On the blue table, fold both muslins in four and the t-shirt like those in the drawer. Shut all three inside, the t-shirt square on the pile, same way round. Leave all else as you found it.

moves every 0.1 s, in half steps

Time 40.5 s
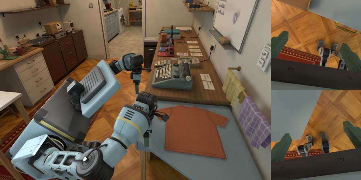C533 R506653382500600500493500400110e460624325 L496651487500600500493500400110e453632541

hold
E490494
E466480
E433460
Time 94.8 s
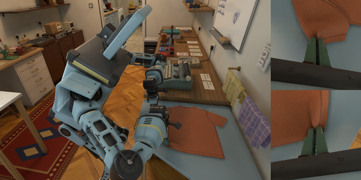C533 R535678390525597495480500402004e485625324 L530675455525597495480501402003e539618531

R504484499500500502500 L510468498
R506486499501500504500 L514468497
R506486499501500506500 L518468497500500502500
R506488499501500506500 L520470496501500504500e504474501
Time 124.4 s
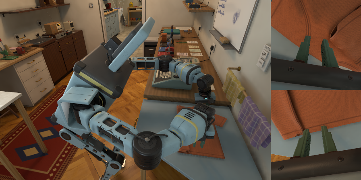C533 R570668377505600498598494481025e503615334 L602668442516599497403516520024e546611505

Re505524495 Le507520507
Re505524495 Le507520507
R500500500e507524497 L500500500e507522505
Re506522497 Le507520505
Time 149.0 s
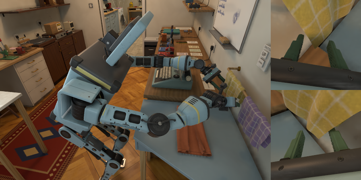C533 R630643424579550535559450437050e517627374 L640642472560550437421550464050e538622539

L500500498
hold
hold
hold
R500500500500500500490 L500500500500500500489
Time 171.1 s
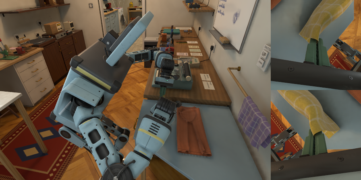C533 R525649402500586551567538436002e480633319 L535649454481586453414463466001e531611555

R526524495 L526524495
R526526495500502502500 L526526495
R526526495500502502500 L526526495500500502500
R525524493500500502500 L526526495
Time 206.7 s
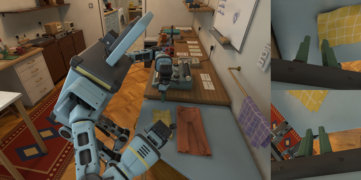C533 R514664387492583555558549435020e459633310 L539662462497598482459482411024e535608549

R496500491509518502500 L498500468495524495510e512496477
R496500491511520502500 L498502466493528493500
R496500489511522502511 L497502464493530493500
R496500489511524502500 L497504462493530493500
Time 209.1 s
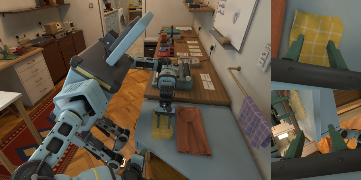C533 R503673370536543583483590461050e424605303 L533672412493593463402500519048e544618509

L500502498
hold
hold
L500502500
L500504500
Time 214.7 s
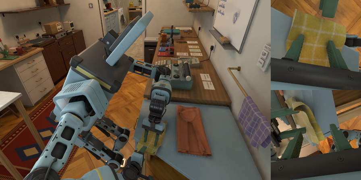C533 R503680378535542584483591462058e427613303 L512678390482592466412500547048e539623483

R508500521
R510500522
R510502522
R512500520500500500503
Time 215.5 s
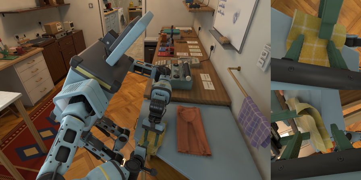C533 R507680385535542584483591462061e429620304 L512678390482592466412500547048e539623483

hold
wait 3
R500500500500500500489
R500498500500500500478
hold
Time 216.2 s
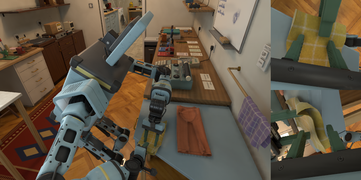C533 R507680385535542584483591462039e429619304 L512678390482592466412500547048e539623483

R502498502500500500485
R502498502
R500498502500500500489
R500498500
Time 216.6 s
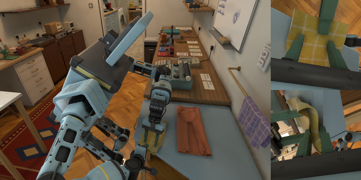C533 R507679385535542584483591462018e430620304 L512678390482592466412500547048e539623483

R502498500500500500491
R502498502
R500498502
hold
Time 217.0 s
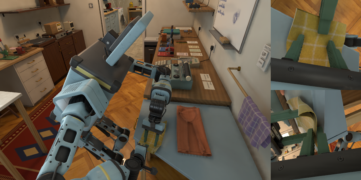C533 R507679386535542584483591462008e430619304 L512678390482592466412500547048e539623483

hold
R500500500500500500495
hold
hold
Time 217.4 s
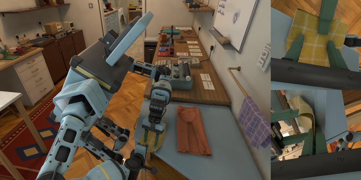C533 R507679386535541584484591462003e430619304 L512678390482592466412500547048e539623483

hold
hold
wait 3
L502484502
L505466505
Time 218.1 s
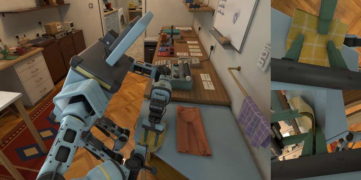C533 R507679386535541584484591462003e430620304 L512677390482592466412500547048e539622483

L512450510e510466512
L517442515500496498500
L523440524497488496500
L531444535495482493500
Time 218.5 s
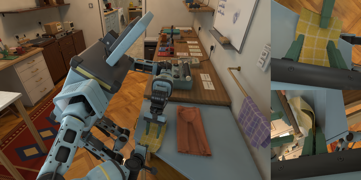C533 R507679386535541584484591462003e430620304 L515664394485592465410502543048e542615488

L541450543495480493500
L546454548495478493500
L549456556495478493500
L554458561495480493500e506470574
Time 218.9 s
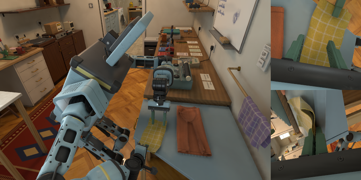C533 R507679386535541584484591462003e430620304 L525654405497591459404509527048e544609502

L557460565497480493500
L557464567497480493500
L557464567495478493500
L557462567495480493500
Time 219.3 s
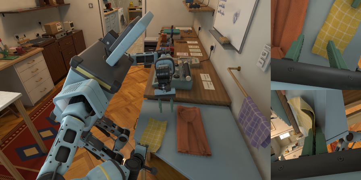C533 R507679386535541584484591462003e430620304 L538645419509589456402516511048e544604520

L557462563494482491500
L556462561492482491500e482484568
L552462557490486490500e478484569
R500504498 L551460555489490486500
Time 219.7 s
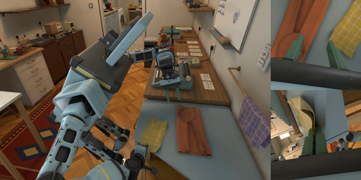C533 R507678386535541584484591462003e430619304 L550636433522585452403523497048e540601536

L553460557487492486500
L553460557487492486500
L553462557487492486500
L553462557487492486500
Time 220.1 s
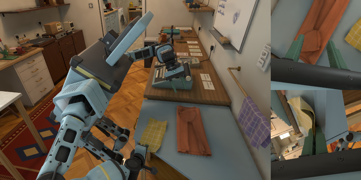C533 R507679386535541584484591462003e430620304 L562627446534577446406533488048e534601550

L553462557487492486500
L553462557489492486500e465500551
L554462559487492486500e464496545
L554464559487492486500
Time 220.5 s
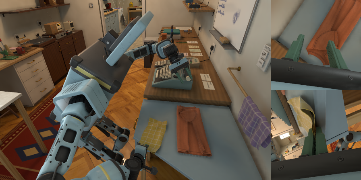C533 R507678386535541584484591462003e430620304 L574619459545567441411541479048e526601562

L554464559487492486500
L553466557487492486500
L551466555487492486500
L546470552490492488500
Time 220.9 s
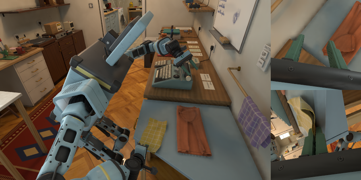C533 R507679386535541584484591462003e430620304 L586611472555556438417547470048e519603570

L538476542492494491500
L528484527495496493500
L515492514
L505498505500498498500
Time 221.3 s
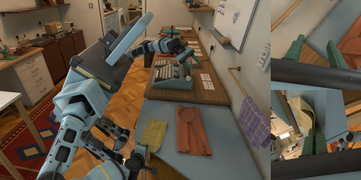C533 R507679386535541584484591462003e430620304 L592607478560550437421550465048e517604572

hold
hold
hold
R500494500
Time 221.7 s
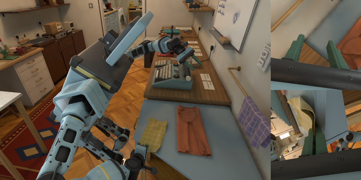C533 R507678386535541584483591462003e430620304 L592607478560550438421550465048e517604572

R501484504
R503472507
R505462513498500500500
R507460517494498501500
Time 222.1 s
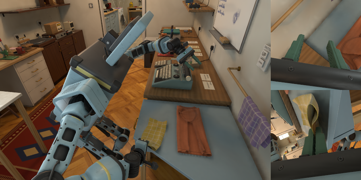C533 R508672388535543583483590460002e430617303 L592607478560550438421550465048e517604572

R508460519491498504500
R510460522489498504500
R511464526487496505500
R513466528485496507500
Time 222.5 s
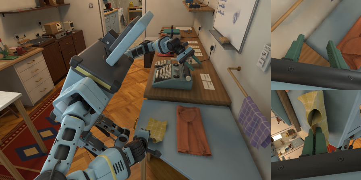C533 R510663393531552579481585451002e433617303 L592607478560550438421550465048e517604572

R515466528485498507500
R513466528485498507500
R514468530485498507500
R514468530485498505500e560516507
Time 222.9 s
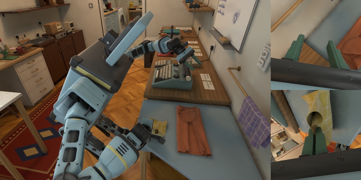C533 R513656400527563573478578441002e443623304 L592607478560550438421550465048e517604572

R509466529485498505500e565512512
R508466529489496504500e564514516
R508466531491496504500
R508466531491496504500
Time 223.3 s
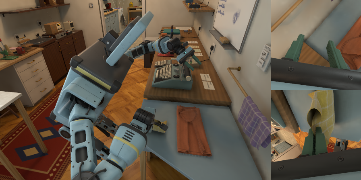C533 R515648406523570567477571433002e457626307 L592607478560550438421550465048e517604572

R508466533491496504500
R508466533493496503500
R506468533492496501500
R506468533490496502500
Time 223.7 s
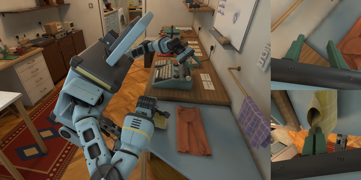C533 R517641414519575563478566428002e472626313 L592607478560550438421550465048e517604572

R506468533491496504500
R505466536493496503500
R505466536492496501500
R502468534490496502500
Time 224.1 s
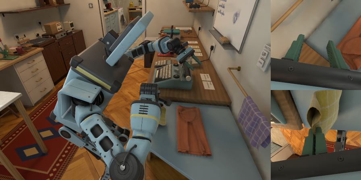C533 R518633421516580558479560423002e487621321 L592607478560550438421550465048e517604572

R502468534492496501500
R502466534492496501500
R500468535492496501500
R499468537494494501500
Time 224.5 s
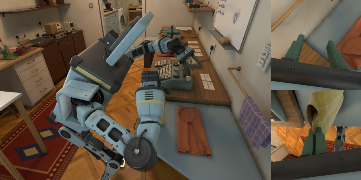C533 R518626429513584553481555419002e498615330 L592607478560550438421550465048e517604572

R501468536494496503500e536460538
R500470533494496501500e532462539
R500474531494496501500e527468536
R499478525496496501500e522480532
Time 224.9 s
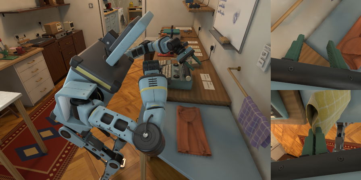C533 R518620436510586550483551416002e506607339 L592607478560550438421550465048e517604572

R499484518e515486526
R500492510498498500500e509492515
Re503496506
hold
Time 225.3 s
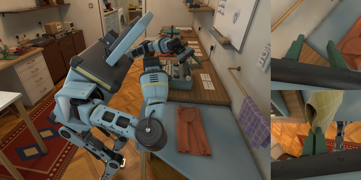C533 R518618438509587549483550415002e508605342 L592607478560550438421550465048e517604572

hold
hold
hold
hold
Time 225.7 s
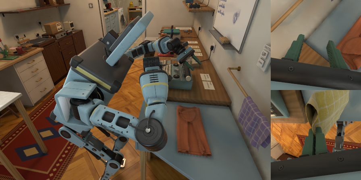C533 R518618438509587549483550415002e508605342 L592607478560550438421550465048e517604572

hold
hold
hold
hold
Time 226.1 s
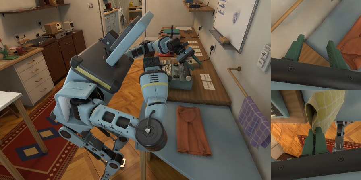C533 R518618438509587549483550415002e508605342 L592607478560550438421550465048e517604572

hold
hold
hold
hold
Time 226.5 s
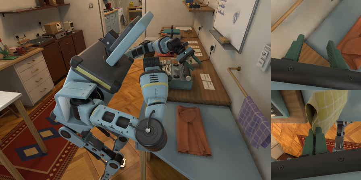C533 R518618438509587549483550415002e508605342 L592607478560550438421550465048e517604572

hold
hold
hold
hold
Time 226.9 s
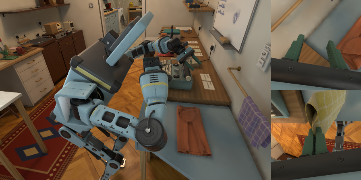C533 R518618438509587549483550415002e508605342 L592607478560550438421550465048e517604572

hold
hold
hold
hold
hold
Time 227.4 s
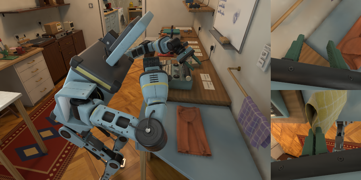C533 R518618438509587549483550415002e508605342 L592607478560550438421550465048e517604572

R501506504
R502512510502496500500
R503518516502494500500
R504522520502492500500
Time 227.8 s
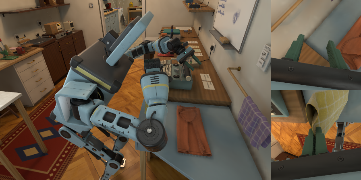C533 R519621441508586550486551415002e509607343 L592607478560550438421550465048e517604572

R504526522502492500500
R504526524502494500500
R505526526502496500500
R505526526502498500500
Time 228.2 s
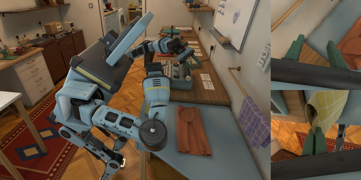C533 R520627446506585552490552415002e510611347 L592607478560550438421550465048e517604572

R505526528502498500500
R505526528504498499500
R505526528504498499500
R503524528502498500500
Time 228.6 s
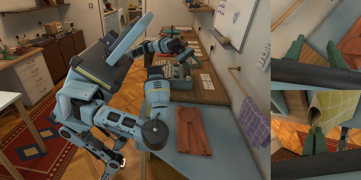C533 R521633452505584554491554416002e512615351 L592607478560550438421550465048e517604572

R505524528502498500500
R505526528502498500500
R505526526
R505526526502500500500
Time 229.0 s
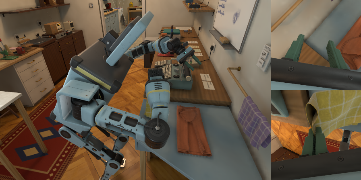C533 R522639458504584555492555417002e514619355 L592607478560550438421550465048e517604572

R505526526504500499500e503512514
R505526528
R505524528502500500500
R505526526502500500500
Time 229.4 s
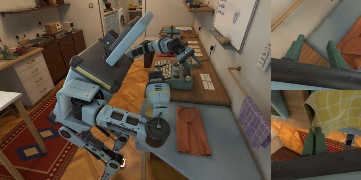C533 R524645464505583556492556418002e514622359 L592607478560550438421550465048e517604572

R505526526504500499500
R505526526
R505524526502500500500
R502520524502500500500
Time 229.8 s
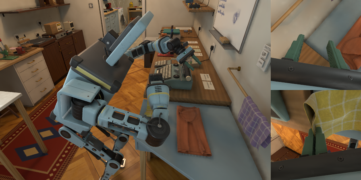C533 R525650470505581558493558419002e515626364 L592607478560550438421550465048e517604572

R503518518502500500500
R502514512502500500500
R501506506
hold
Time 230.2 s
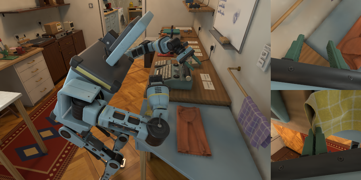C533 R525653472505581559493559420002e515628366 L592607478560550438421550465048e517604572

R500500500
hold
hold
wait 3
R501494504
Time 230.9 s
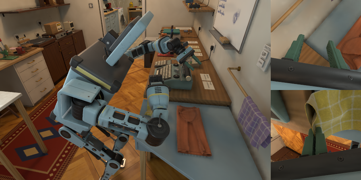C533 R525653472505581559492559419002e515628366 L592607478560550438421550465048e517604572

R501488508
R504482511502502500500
R505480515
R504482520502502500500
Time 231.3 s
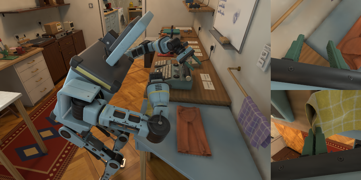C533 R526649475506580559492560420002e516626368 L592607478560550438421550465048e517604572

R504486520502504500500
R506490519
R506492521502502500500
R506498521504502499500
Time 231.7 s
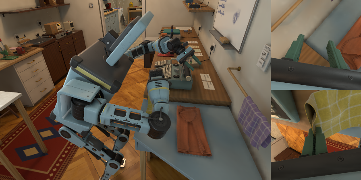C533 R527647480507579560490561421002e517625372 L592607478560550438421550465048e517604572

R504502524506502499500
R504506522506502499500e502500510
R506510519504502499500e502502510
R505510515504502499500
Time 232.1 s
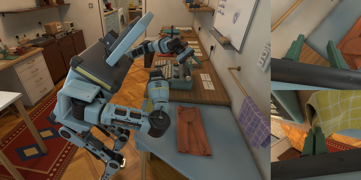C533 R528648484508577563489563423002e517626375 L592607478560550438421550465048e517604572

R503508514
hold
hold
hold
hold
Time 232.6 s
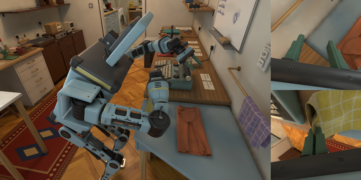C533 R528649486509577564489564424002e517627376 L592607478560550438421550465048e517604572

R500506498502500500500
R499512496
R497518494502502500500
R497520493502504500500
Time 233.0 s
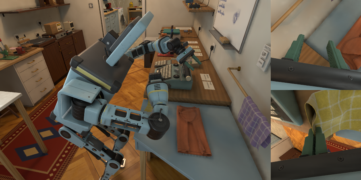C533 R528652485510576564488565425002e517629375 L592607478560550438421550465048e517604572

R496522491504504499500
R496524489
R495522487504502499500
R495520485504502499500
